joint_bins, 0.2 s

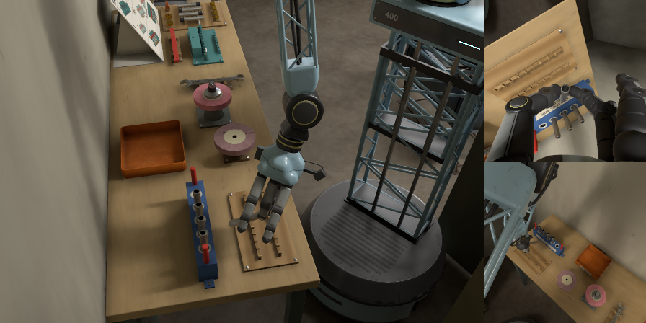R joints 23 56 21 122 33 -23 -71, 678 -34 987, 40 0 -92, 84 40 36, 10, tips 0 -19 175, 30 99 175, 0 15 177, -30 96 176. Torso joints 791. Camera 1247 427 1884, -51 -48 -71, -68 73 -1

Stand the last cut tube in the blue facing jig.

149 123 130 119 120 168 142 0 128 128 128 128 128 128 128 128 128 128 128 128 128
